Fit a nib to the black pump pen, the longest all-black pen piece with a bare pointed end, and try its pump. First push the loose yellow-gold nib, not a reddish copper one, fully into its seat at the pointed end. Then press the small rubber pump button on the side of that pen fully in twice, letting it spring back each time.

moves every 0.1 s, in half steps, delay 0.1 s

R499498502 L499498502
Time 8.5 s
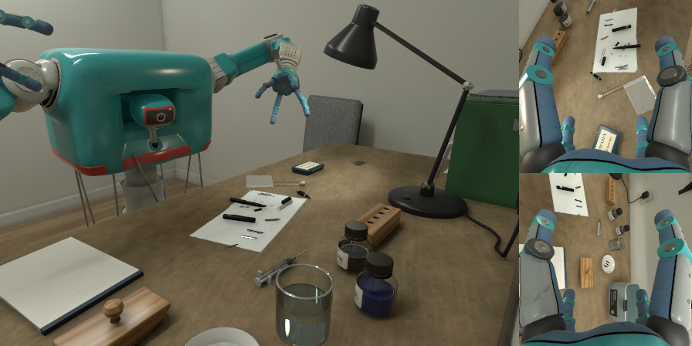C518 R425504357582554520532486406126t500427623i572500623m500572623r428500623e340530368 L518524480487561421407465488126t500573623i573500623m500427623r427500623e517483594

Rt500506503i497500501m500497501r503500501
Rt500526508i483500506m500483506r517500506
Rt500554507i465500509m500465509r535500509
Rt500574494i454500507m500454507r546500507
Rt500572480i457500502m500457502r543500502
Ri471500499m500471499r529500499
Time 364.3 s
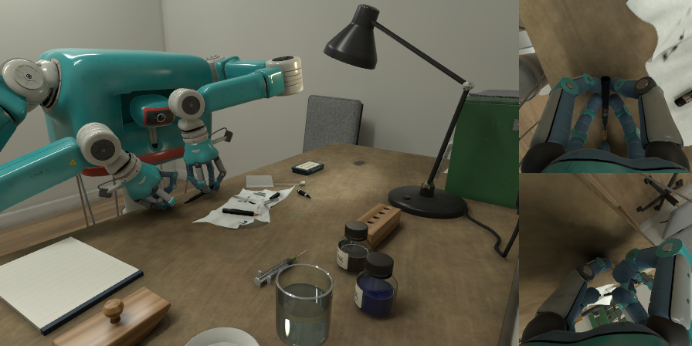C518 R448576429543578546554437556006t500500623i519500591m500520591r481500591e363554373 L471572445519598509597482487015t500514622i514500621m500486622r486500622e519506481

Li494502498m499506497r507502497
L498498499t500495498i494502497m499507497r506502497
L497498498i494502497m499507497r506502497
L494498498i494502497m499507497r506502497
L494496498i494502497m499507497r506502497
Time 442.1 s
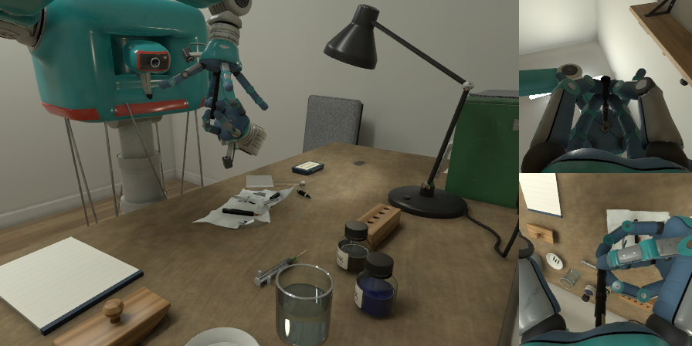C518 R479519419485594470593523527126t500395599i604500600m500604600r396500601e431456389 L479520418467454418551565443010t500512621i512500621m500488621r488500621e477551532

Lt502478484i470502474m506527479r526502481
Lt502478484i470502474m506527479r526502481
Lt502478484i470502474m506527479r526502481
R497508498 Lt502478484i470502474m506527479r525502481
Lt502478484i470502474m506527479r525502481
R498510496 Lt502478485i470502475m506527480r525502482
R497512495 Lt502478485i470502475m506527480r525502482
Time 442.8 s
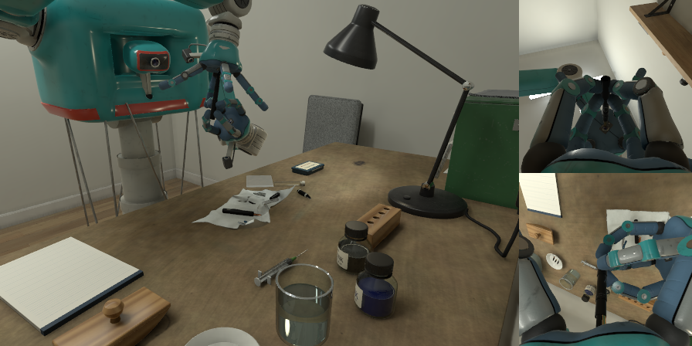C518 R479520419485594470593523527126t500395599i604500600m500604600r396500601e431456389 L479520418467454418551565443010t500512621i512500621m500489621r488500621e477551532

R495512496 Lt502478485i470502475m506527480r525502482
R494512495 Lt502478484i469502474m506527479r525502481
R495512496 Lt502478484i469502474m506527479r525502481
R495512496 Lt502478484i470502474m506527479r525502481
Lt502478485i470502475m506527480r525502482
Lt502478485i469502475m506527480r525502482
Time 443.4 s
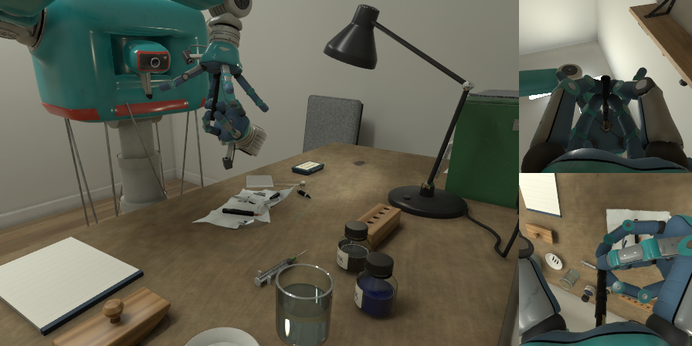C518 R479520418485594470593523528126t500395599i604500600m500604600r396500601e431457389 L479521418467454418551565444010t500512621i512500621m500489621r488500621e477551532

Lt502478485i469502475m506527480r525502482
R494512495 Lt502478484i469502474m506527480r525502482
R494514495 Lt502478484i469502474m506527480r525502482
R492518494 Lt502478484i469502474m506527480r525502482
R492520494 Lt502478484i469502474m506527480r525502482
Lt500479485i470500476m500529476r530500476
hold
L500480503
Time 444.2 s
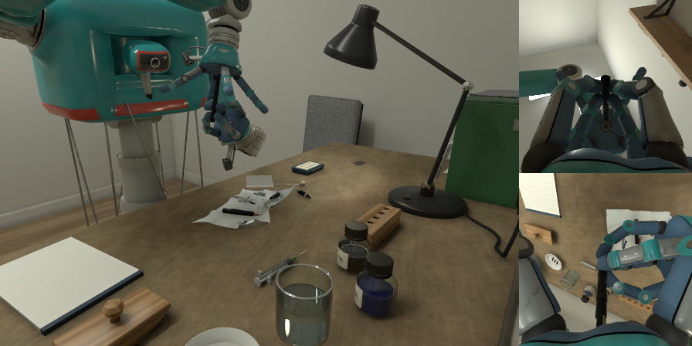C518 R479521418485594470593523528126t500395599i604500600m500604600r396500601e431457389 L479522418467455417551565444010t500512621i512500621m500489621r488500621e477551532

hold
hold
R494512495
R496504499
R497496500499500502500
R498492503
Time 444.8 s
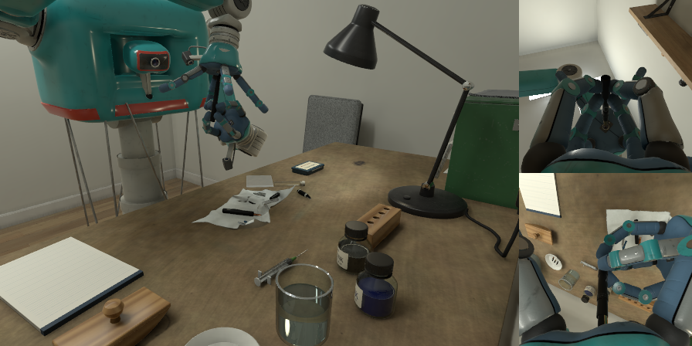C518 R479520418485594470593523528126t500395599i604500600m500604600r396500601e431457389 L479521418467454418551565444010t500512621i512500621m500489621r488500621e477551532

R499488504
R501486506
R501484506
R501484506
R502488504
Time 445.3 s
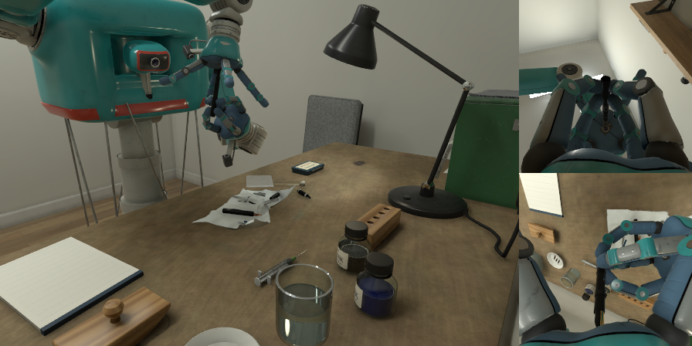C518 R479517419485594470593524528126t500395599i604500600m500604600r396500601e431455390 L479519418467453418551564443010t500512621i512500621m500488621r488500621e478551532

R500494503
hold
hold
hold
R497500498497500500500
R494504495496500502500
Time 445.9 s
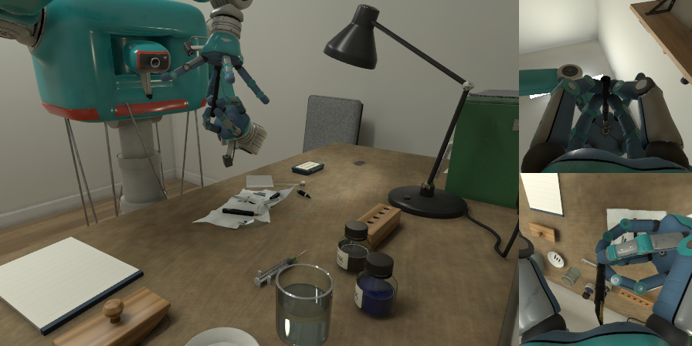C518 R479516420485594470593524527126t500395599i604500600m500604600r396500601e432455391 L479519418467453418551564443010t500512621i512500621m500488621r488500621e478551532

R495506496
R497506498
R498508496e498498499
R497510495
R495512496
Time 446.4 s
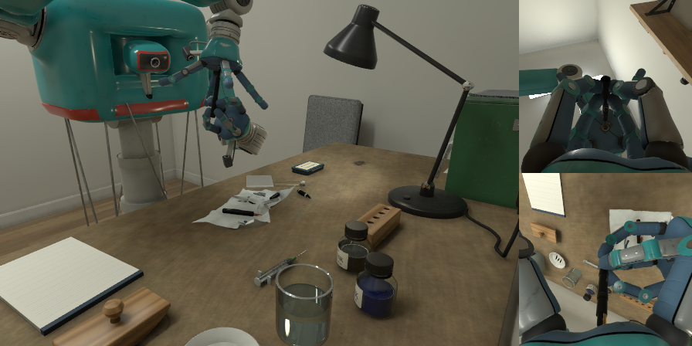C518 R479518418484594468593525527126t500395599i604500600m500604600r396500601e431455390 L479520418467453418551564443010t500512621i512500621m500488621r488500621e478551532

R495516496
R495520493
R493522492
R492524491
R492524491
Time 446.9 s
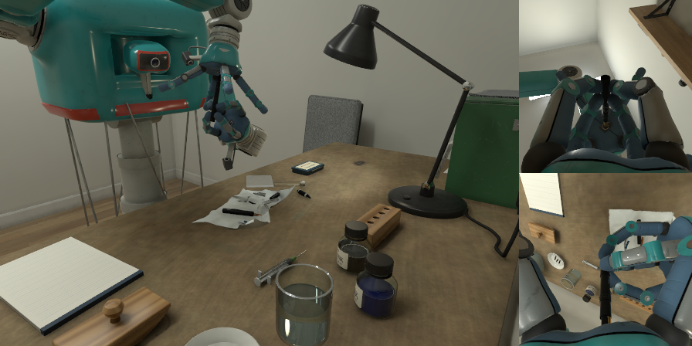C518 R478521418485594469593524527126t500395599i604500600m500604600r396500601e431456390 L479521418467455417551565444010t500512621i512500621m500489620r489500620e477551532

R492520491499500502500
hold
Lt500482488i469500474
R497506498
hold
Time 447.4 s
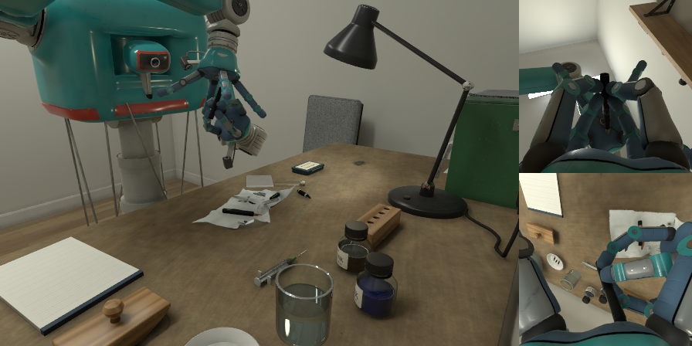C518 R478523417485594468593524528126t500395599i604500600m500604600r396500601e431457389 L479520418467454418550565443007t500510620i512500622m500489620r489500620e477551532

R498502499
R499494502
R500488503
R502482507
R504476508
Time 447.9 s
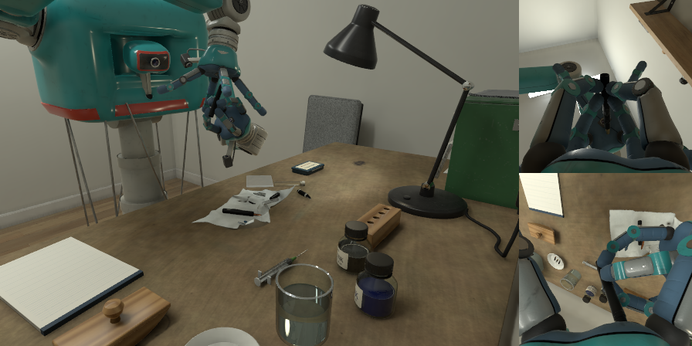C518 R478522417485594468593524528126t500395599i604500600m500604600r396500601e431457389 L479520418467453418550565443007t500510620i512500622m500489620r489500620e477551532

R503472510 Li469499473r529499476
R504472511
R504472511
R503476510
R502480507
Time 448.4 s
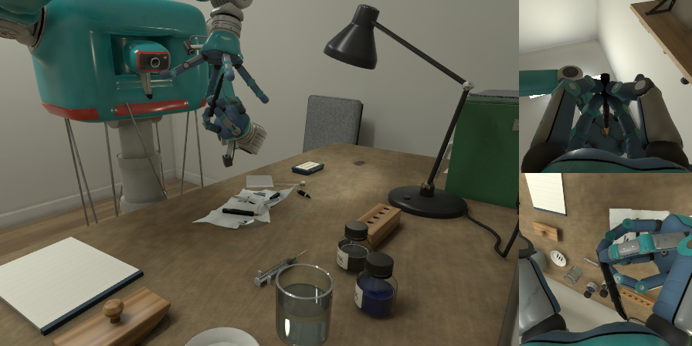C518 R479515420484593468593525527126t500395599i604500600m500604600r396500601e432454391 L479519418467453418551564443008t500510620i512500621m500489620r489500620e478551532

R499486504
R499494502
Lt500483488i469499473r529499476
Li469499473r529499476
R499496502 Li469499473r529499476
R499484504 Li469499473r529498476
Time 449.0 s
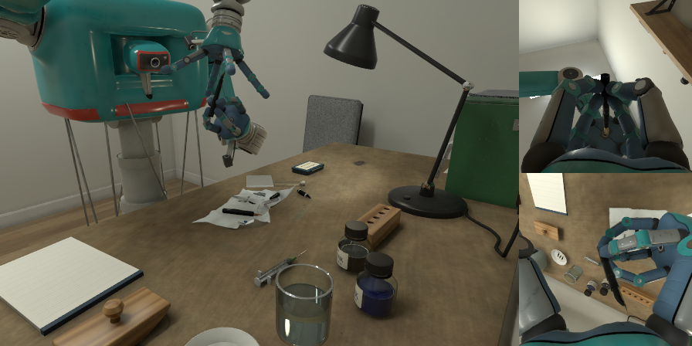C518 R480513420484593468593525527126t500395599i604500600m500604600r396500601e432452392 L479519418467453418551564443008t500510620i512500621m500489620r489500620e478551532

R501470508 Li469498473m500529476r529498476
R501454511e496454518 Lt500483489i469498473r529498476
R503444512e494444521 Li469498473r529498476
R498438509501504498500e493460512 Li469498473r529498476
R492442504503510500500e487460507 Li469498472r529498476
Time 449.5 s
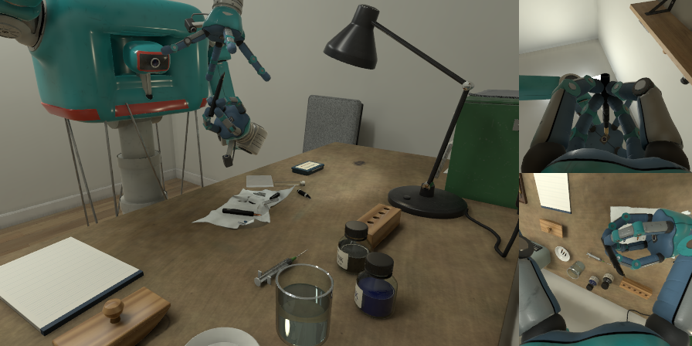C518 R480503423484593468593525527126t500395599i604500600m500604600r396500601e432444395 L479519419467453418551564443008t500510620i512500621m500489620r489500620e478552532

R482460488504520501500e477460497 Li469498472r530498476
R471482475507530501500e472480478 Li469498472r530498476
R465498467508534499500e466496463 Li469498472r530498476
R463504463508536499500 Li469498472r530498475
R463504463507536501500 Li469498472r530498475
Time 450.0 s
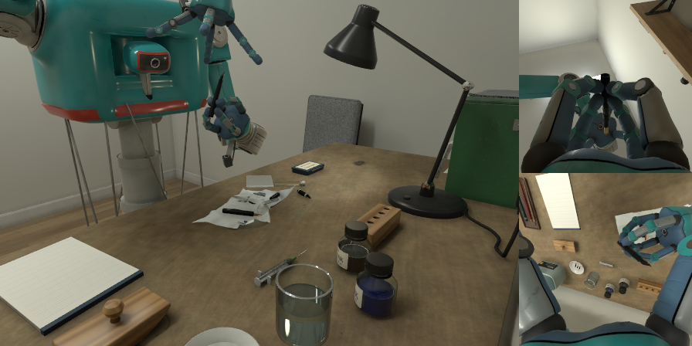C518 R475496418479595477597524508126t500395599i604500600m500604600r396500601e425437391 L479519418467453418551564443008t500510620i512500621m500489620r489500621e478552532

R462502465509536502500 Li469498472r530498475
R463502463508534499500 Li469498472r530498475
R465504464508534499500 Li469498472r530497475
R465506467507536501500 Li469497472r530497475
R465506470507536501500 Lt500484489i469497472r530497475
